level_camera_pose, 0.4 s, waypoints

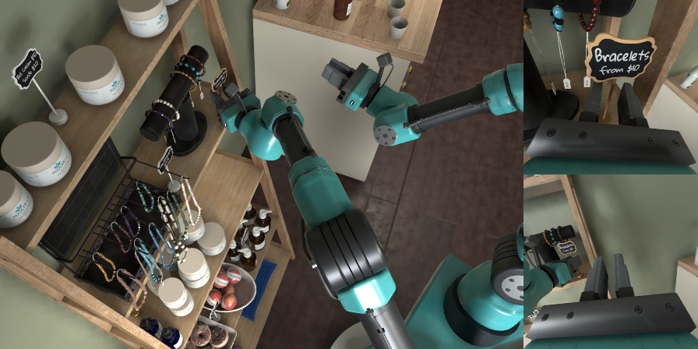R 152 842 752, -81 -19 55, 55 5 83, 13. L -112 905 732, -62 12 78, 78 0 62, 25. Camera 1314, -1 87 49, 100 1 0
R538711438419481555555505583013 L472726433438512578578500562025

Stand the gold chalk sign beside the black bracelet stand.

L483725419438513577578501563025
